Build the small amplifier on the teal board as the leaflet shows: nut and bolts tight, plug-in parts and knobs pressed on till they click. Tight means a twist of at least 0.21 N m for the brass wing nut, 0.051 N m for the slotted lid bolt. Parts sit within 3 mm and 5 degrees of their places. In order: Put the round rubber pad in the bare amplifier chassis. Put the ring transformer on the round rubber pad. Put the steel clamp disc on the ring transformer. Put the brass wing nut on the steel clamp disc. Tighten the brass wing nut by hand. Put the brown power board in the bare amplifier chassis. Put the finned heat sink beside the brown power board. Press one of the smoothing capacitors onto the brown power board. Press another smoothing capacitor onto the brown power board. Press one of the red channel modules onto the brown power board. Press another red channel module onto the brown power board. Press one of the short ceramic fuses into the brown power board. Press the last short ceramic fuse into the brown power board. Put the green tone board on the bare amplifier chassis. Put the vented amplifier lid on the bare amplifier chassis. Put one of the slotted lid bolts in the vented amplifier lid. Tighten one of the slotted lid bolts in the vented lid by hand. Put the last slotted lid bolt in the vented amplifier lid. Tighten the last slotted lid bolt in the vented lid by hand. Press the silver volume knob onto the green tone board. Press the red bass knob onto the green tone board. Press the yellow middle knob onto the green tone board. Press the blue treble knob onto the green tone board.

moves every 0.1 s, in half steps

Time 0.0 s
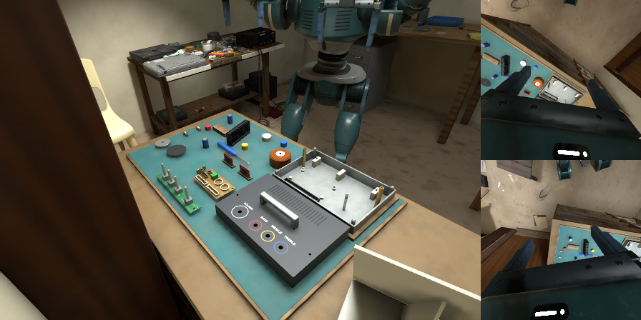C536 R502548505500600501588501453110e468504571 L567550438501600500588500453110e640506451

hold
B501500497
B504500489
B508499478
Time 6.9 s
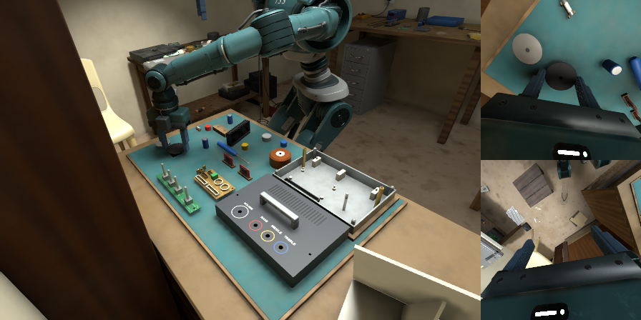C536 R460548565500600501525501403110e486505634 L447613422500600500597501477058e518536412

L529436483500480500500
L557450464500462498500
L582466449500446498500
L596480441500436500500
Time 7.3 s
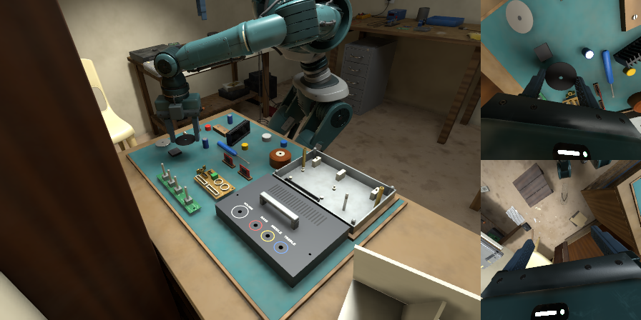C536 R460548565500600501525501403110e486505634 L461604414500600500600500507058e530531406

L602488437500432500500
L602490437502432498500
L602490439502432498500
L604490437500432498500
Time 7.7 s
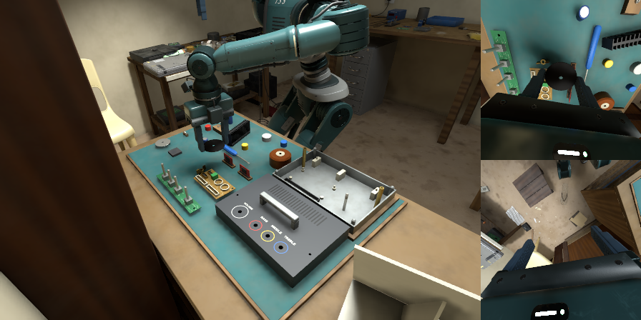C536 R460548565501600501525500403110e486505634 L479602403500600501587500549058e554534399

L600488437500434498500
L602488435500432498500
L602490437500432500500
L602490437500432500500
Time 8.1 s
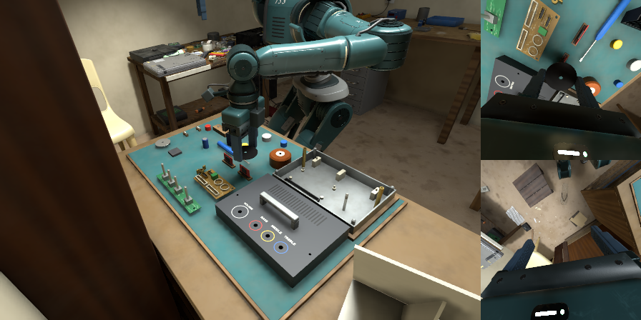C536 R461548565500600501525501403110e486505634 L503599388499600501548500588058e576543400

L602488437500432498500
L602488435500432498500
L602488435500432498500
L602488437500432498500
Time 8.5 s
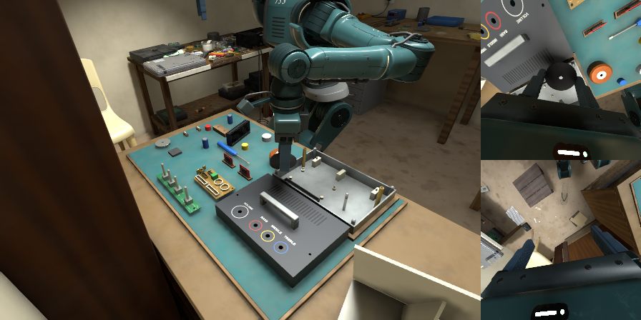C536 R461548565500600501525501403110e486505634 L525597374500600501500499600058e591552405

L602488437500432498500
L600490437498434498500
L600492437500434500500
L594496443500438500500e531490517
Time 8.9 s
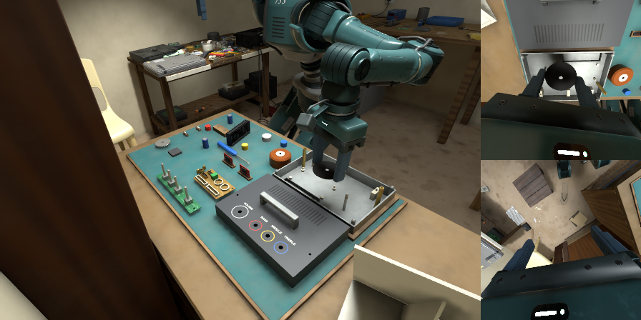C536 R461548565500600501525501403110e486505634 L546595361499600501453499588058e600556410

L571510456500454498500
L545526471498470498500
L518542485
L504544494
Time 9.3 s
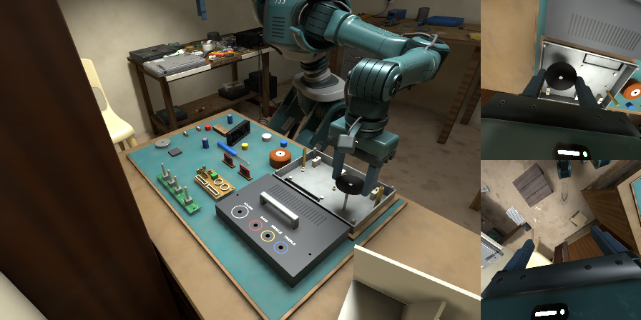C536 R461548565500600501525501403110e486504634 L554599356500600500437500578058e604554412

L500530500500500500500
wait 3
L500500500
hold
hold
L498506500
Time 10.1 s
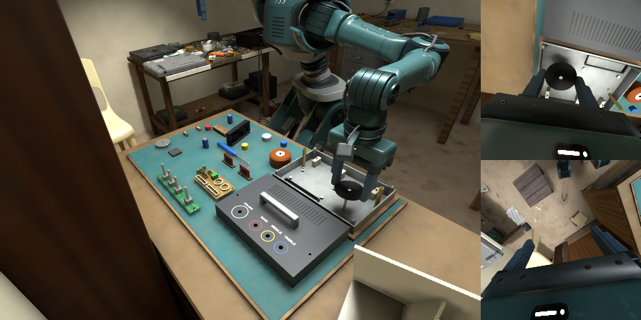C536 R461548565500600501525501403110e486504634 L554603356500600500437500578058e604554412

L496510502
L496512502
L496514502
L498520500
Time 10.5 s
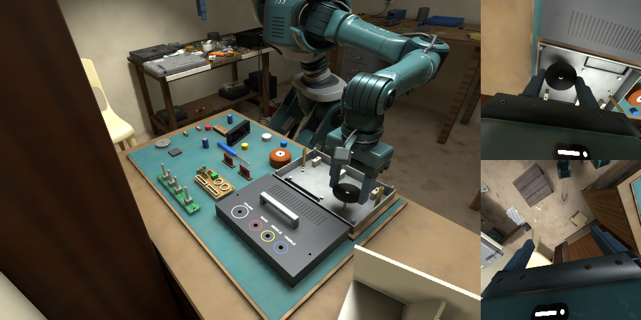C536 R461548565500600501525501403110e486504634 L553606356500600500437500578058e604554412

L500526500e500510502
L500534500
L500538500
L500540500
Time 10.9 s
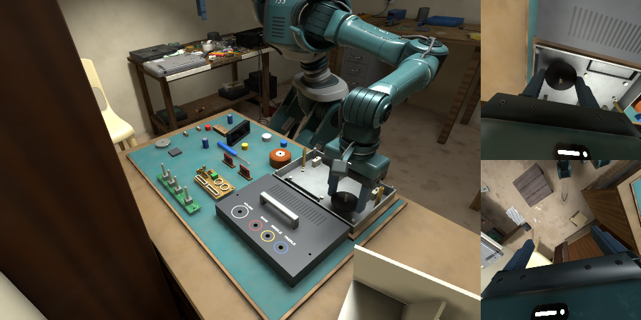C536 R461548565500600501525501403110e486504634 L554613357500600500437500578058e604556412

L500538500
L500524500
L500508500
hold
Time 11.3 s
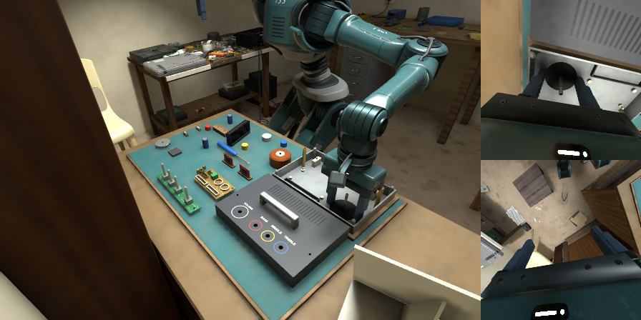C536 R461548565500600501525501403110e486504634 L554618356500600500437500578058e604556412

hold
L500500500500500500510
L500500500500500500509
hold
hold
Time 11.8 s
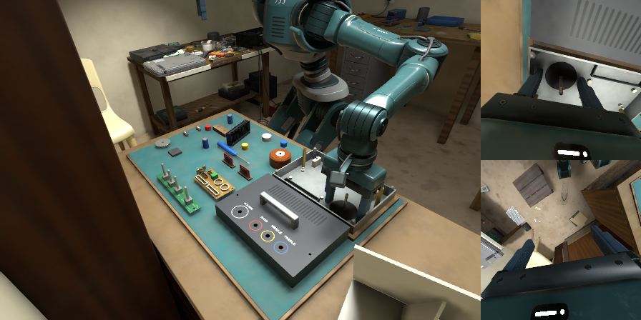C536 R461548565500600501525501403110e486504634 L554618356500600500437500578067e604556412

hold
hold
L500472500
L500444500e502502502
L500424502500498500500
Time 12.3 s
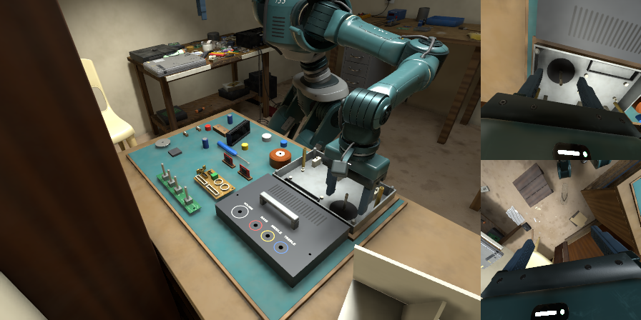C536 R461548565500600501525501403110e486504634 L553610357500600500437500578067e604556412

L496420508500494500505
L483430527500478500500
L466446551500460500500
L456470569502444500500
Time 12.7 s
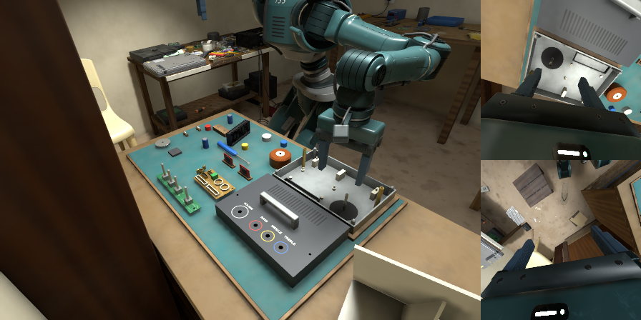C536 R461548565500600501525501403110e486504634 L549597364500600499422500563072e605554412

L450486578502436500500
L449496580502434500500
L447498582502434500500
L447498582502436500500
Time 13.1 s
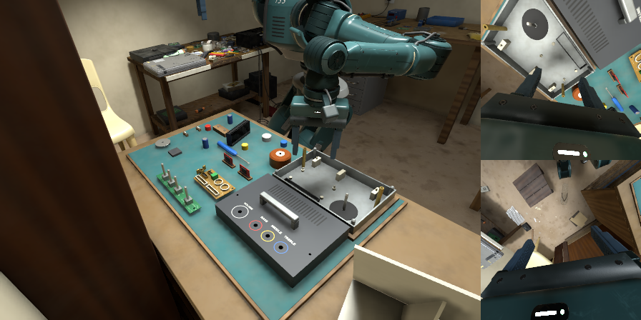C536 R461548565500600501525501403110e486504634 L538595381500600500402500521072e605554413

L447496582502434500500
L447496580502434502500
L450500578502436502500e478498485
L458514567502446500500e478500485
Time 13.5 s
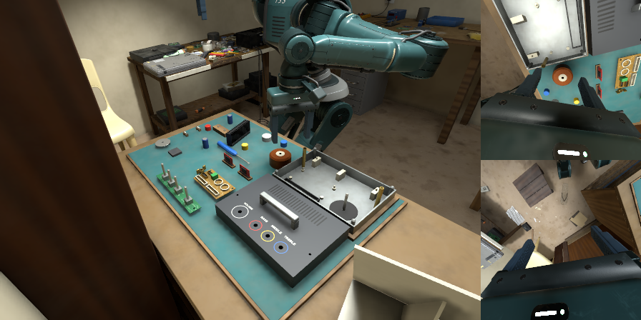C536 R461548565500600501525501403110e486504634 L528595398500600499403500475072e602552410

L466528551502458500500
L481542529502474500500
L492546512
L498550504
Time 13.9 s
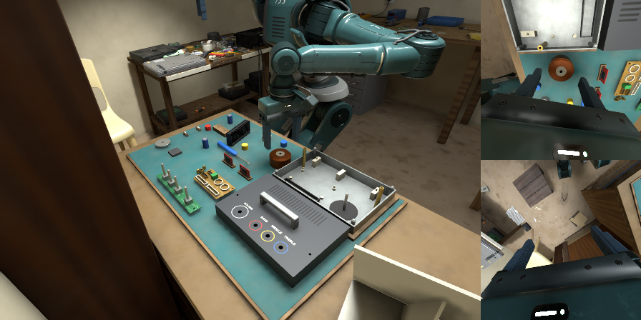C536 R461548565500600501525501403110e486504634 L524604403501600500408500460072e599551408

L498546502500498502500
L500528500
L500510498500500500500
hold
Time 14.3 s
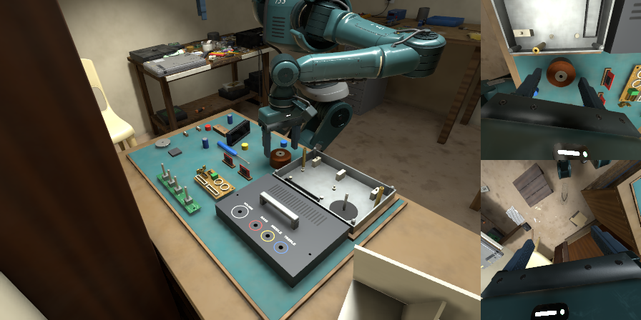C536 R461548565500600501525501403110e486504634 L524609403500600500409500459072e599551408

L500500500
hold
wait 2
L498514502
L498528502
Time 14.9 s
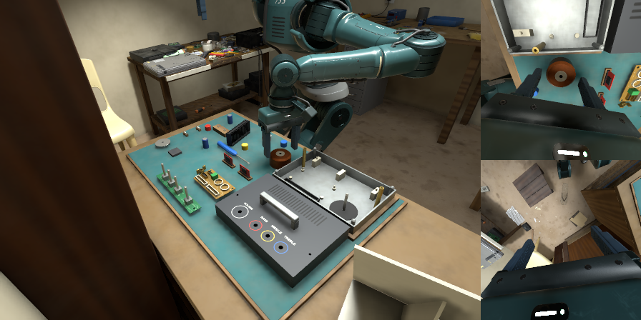C536 R461548565500600501525501403110e486504634 L524610403500600500409500460072e599551408

L498532502
L500526502e498506500
L500516500
hold
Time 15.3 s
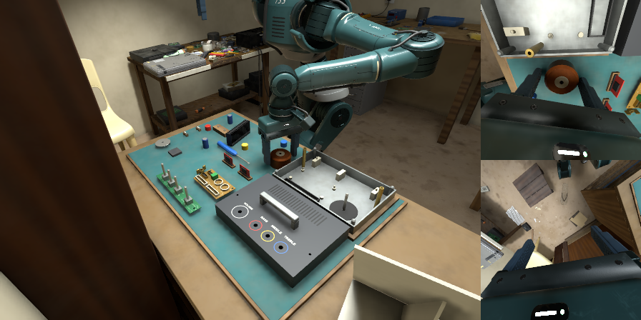C536 R461548565500600501525501403110e486504634 L524615404500600500409500459072e598551408

hold
L500500502500500500476
hold
hold
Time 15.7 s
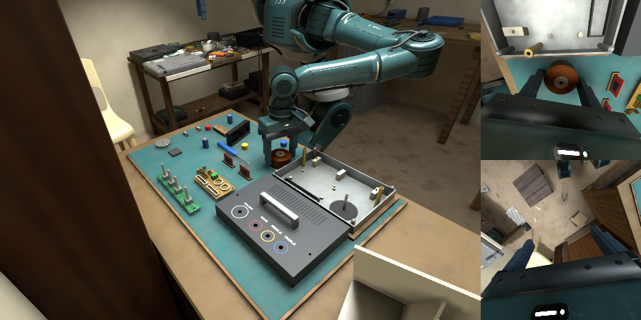C536 R461548565500600501525501403110e486504634 L524615404500600500409500460064e598551408

hold
hold
hold
L500472500
L500444498
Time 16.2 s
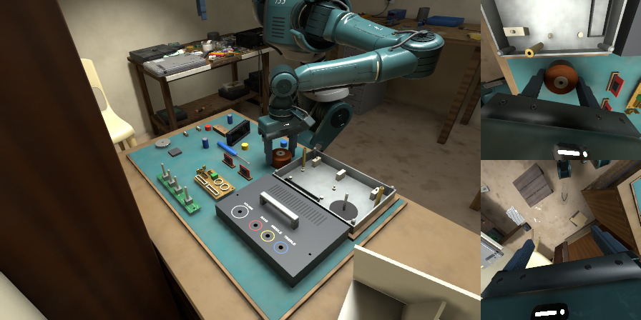C536 R461548565500600501525501403110e486505634 L524615404501600500409500459060e598551408

L502422494500504502500
L510416486500512500500
L525432463500530500500e516512510
L540452437500550500500e522516515
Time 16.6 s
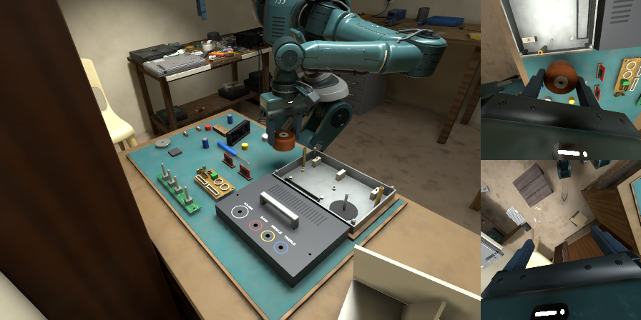C536 R461548565500600501525501403110e486504634 L525599401500600500406500466060e600552409

L548474421500562500500e522512515
L553484420498564498500e518508513
L555486418498566498500
L553488418498566500500
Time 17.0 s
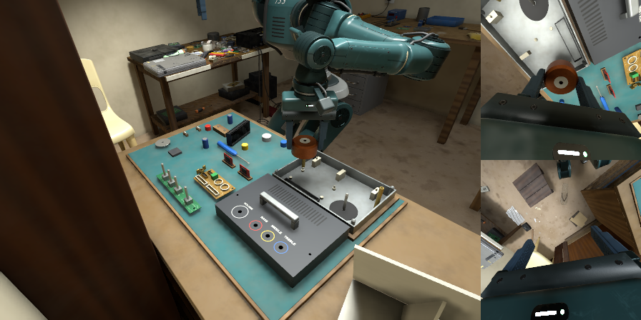C536 R461548565500600501525501403110e486504634 L537594383500600501401500515060e604554412

L553490416498566500500e510482504
L553488416498568500500
L553490420498566500500
L548496423498562500500
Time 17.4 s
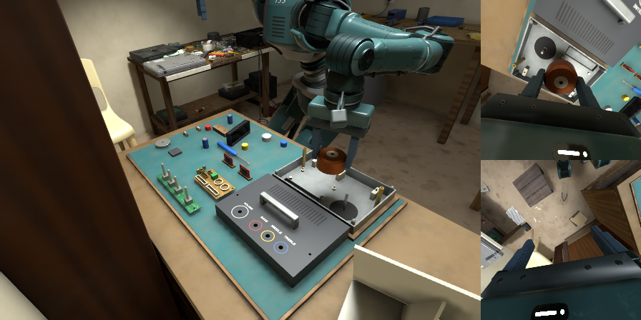C536 R461548565500600501525501403110e486504634 L548592366500600501419499559060e605551412

L538512439498548500500
L523528461498532498500
L511540480498516498500e498508500
L502540494498506500500e502508502
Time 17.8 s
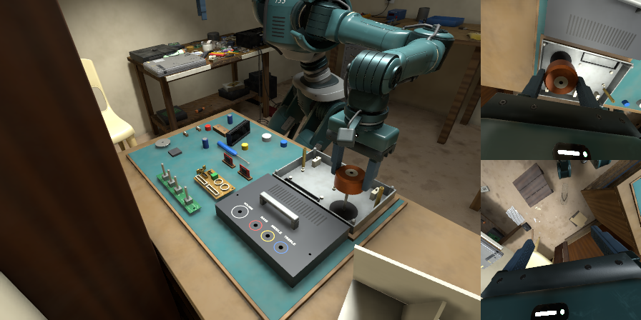C536 R461548565500600501525501403110e486504634 L554596357500600501436500577060e604550411

L500526500
hold
hold
hold
hold
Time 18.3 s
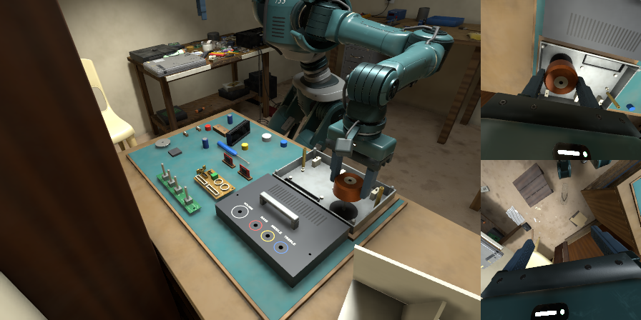C536 R461548565500600501525501403110e486504634 L554601356500600500437500578060e605550412

L500502502
L500508502
L500516500
L500524500
